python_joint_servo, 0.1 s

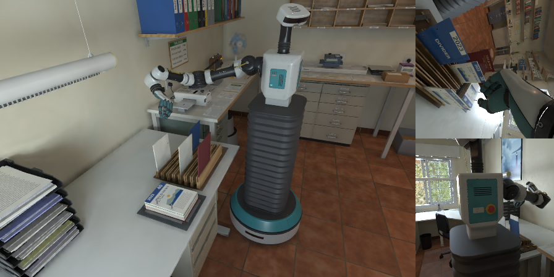R joints 31 69 75 109 -94 -113, 460 -525 330, 57 8 -82, -12 99 1, 14, tips 15 33 125, 21 61 125, 4 61 125, -13 62 122, -27 64 110. Torso joints 370. Base. Camera 1371 237 864, -76 -41 -51, -46 89 -4
arm.servo_j([0.532, 1.196, 1.302, 1.901, -1.648, -1.969])
arm.gripper.move(0.014)
arm.move_thumb(0.015, 0.033, 0.125)
arm.move_index(0.021, 0.061, 0.125)
arm.move_middle(0.004, 0.061, 0.125)
arm.move_ring(-0.013, 0.062, 0.122)
arm.move_little(-0.027, 0.064, 0.110)
torso.move(0.370)
base.move(0.000, 0.000, 0.000)

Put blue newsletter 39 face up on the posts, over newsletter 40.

arm.servo_j([0.509, 1.161, 1.249, 1.889, -1.644, -2.035])
arm.move_thumb(0.015, 0.033, 0.124)
arm.move_middle(0.004, 0.062, 0.125)
arm.move_little(-0.027, 0.063, 0.109)
